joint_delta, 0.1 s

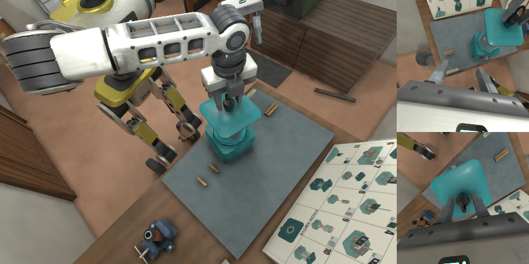R joints 124 8 -119 76 -50 79 91, 475 -18 261, 0 0 -100, 58 82 0, 43. L joints 58 56 -31 130 -100 93 22, 413 182 270, 45 -36 -82, -62 -78 0, 65. Torso joints 400. Base. Camera 648 -292 707, -37 32 -87, 81 57 -14

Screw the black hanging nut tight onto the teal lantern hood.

R471514547500454527246500 B500500500
